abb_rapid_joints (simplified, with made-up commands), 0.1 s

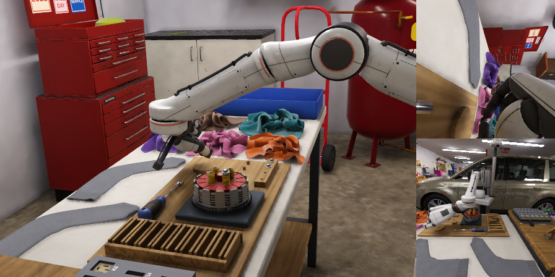R joints -15 59 58 -92 78 24, 829 -36 63, -19 -77 -61, 96 -26 4, 1, tips 25 50 155, 26 82 157, 9 63 96, -14 59 85, -30 58 77. Torso joints 453. Base. Camera 11 933 506, 61 -74 -30, -78 -63 -4
MoveAbsJ [-15.0,59.1,58.1,-91.9,78.0,24.5], v10, fine, tool0;
g_MoveTo 0.8;
Set_thumb [24.9,50.5,154.5];
Set_index [25.8,82.5,156.7];
Set_middle [9.4,62.7,95.9];
Set_ring [-14.0,59.0,85.4];
Set_little [-30.1,57.7,77.2];
Set_torso [453.2];
Set_base [0.0,0.0,0.0];

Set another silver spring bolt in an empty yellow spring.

MoveAbsJ [-15.0,58.9,57.9,-91.8,78.2,24.0], v20, fine, tool0;
g_MoveTo 0.0;
Set_thumb [25.3,53.6,153.3];
Set_index [26.5,78.7,154.8];
Set_middle [9.4,62.7,96.1];
Set_ring [-14.1,58.9,85.4];
Set_little [-29.5,57.7,77.3];
Set_base [0.0,-0.1,0.0];
